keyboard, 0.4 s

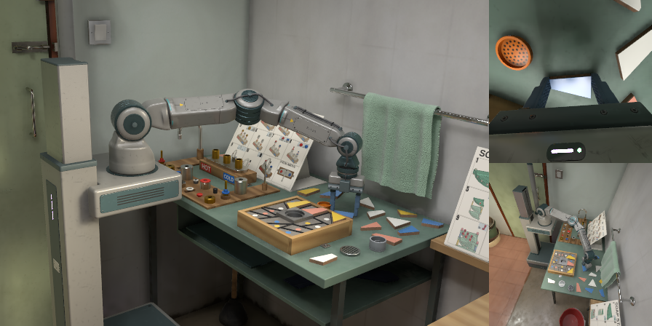R 349 699 1776, 0 100 0, 95 0 -32, 66. Base. Camera 717, 1 29 96, 100 -3 0

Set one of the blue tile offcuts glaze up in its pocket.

> a6 r20 s3 q3 x3
